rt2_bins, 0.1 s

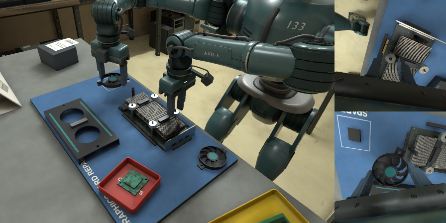R 448 -331 105, -1 0 -100, -31 95 1, 76. L 378 -109 72, 0 1 -100, 100 8 0, 35. Base. Camera 833 283 544, -57 -53 -63, -71 70 5

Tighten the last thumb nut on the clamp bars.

0 128 128 128 128 128 128 102 128 128 129 128 127 174 175 128 128 128
